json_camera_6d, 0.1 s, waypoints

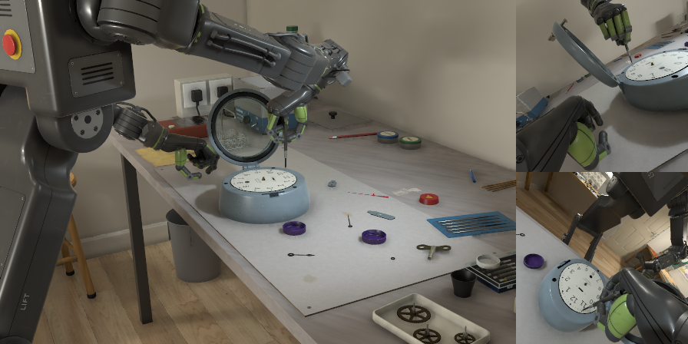R 57 -63 1464, -8 94 34, -92 6 -39, 0, tips 18 35 106, 19 53 108, 7 45 63, -10 43 56, -22 42 51. L -130 13 1586, 40 89 22, -86 45 -23, 3, tips 17 -34 107, 18 -60 107, 6 -43 74, -10 -40 66, -21 -39 59. Base. Camera 554, -4 -94 -33
{"right": {"position": [0.057, -0.063, 1.464], "rotation": [0.387, 0.344, -0.855, -0.919, 0.064, -0.390], "gripper": 0.000, "thumb": [0.018, 0.035, 0.106], "index": [0.019, 0.053, 0.108], "middle": [0.007, 0.045, 0.063], "ring": [-0.010, 0.043, 0.056], "little": [-0.022, 0.042, 0.051]}, "left": {"position": [-0.130, 0.013, 1.586], "rotation": [0.304, 0.097, -0.948, -0.864, 0.448, -0.231], "gripper": 0.003, "thumb": [0.017, -0.034, 0.107], "index": [0.018, -0.060, 0.107], "middle": [0.006, -0.043, 0.074], "ring": [-0.010, -0.040, 0.066], "little": [-0.021, -0.039, 0.059]}, "base": [0.000, 0.000, 0.000]}

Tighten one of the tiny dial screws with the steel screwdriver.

{"right": {"position": [0.058, -0.063, 1.464], "rotation": [0.381, 0.343, -0.859, -0.921, 0.058, -0.386], "gripper": 0.000, "thumb": [0.019, 0.048, 0.100], "index": [0.022, 0.040, 0.099], "middle": [0.007, 0.045, 0.063], "ring": [-0.010, 0.043, 0.056], "little": [-0.022, 0.042, 0.051]}, "left": {"position": [-0.130, 0.013, 1.586], "rotation": [0.319, 0.101, -0.943, -0.861, 0.447, -0.243], "gripper": 0.003, "thumb": [0.017, -0.034, 0.107], "index": [0.018, -0.060, 0.107], "middle": [0.006, -0.043, 0.074], "ring": [-0.010, -0.040, 0.065], "little": [-0.021, -0.039, 0.059]}, "base": [0.000, 0.000, 0.000]}
